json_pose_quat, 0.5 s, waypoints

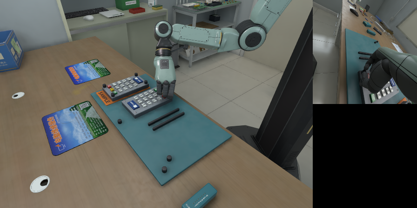R 555 47 40, -1 -1 -100, 9 100 -1, 0, tips 22 42 129, 24 70 131, 8 52 90, -13 48 80. Base. Camera 656 705 522, -6 -78 -62, -100 9 -2
{"arm": {"position": [0.555, 0.047, 0.040], "rotation": [0.003, -0.043, -0.999, 0.004], "gripper": 0.000, "thumb": [0.022, 0.042, 0.129], "index": [0.024, 0.070, 0.131], "middle": [0.008, 0.052, 0.090], "ring": [-0.013, 0.048, 0.080]}, "base": [0.000, 0.000, 0.000]}

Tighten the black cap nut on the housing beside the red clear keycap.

{"arm": {"position": [0.554, 0.045, 0.038], "rotation": [-0.002, -0.440, -0.898, 0.001], "thumb": [0.023, 0.047, 0.126], "index": [0.026, 0.064, 0.128], "middle": [0.008, 0.052, 0.082], "ring": [-0.013, 0.048, 0.073]}}
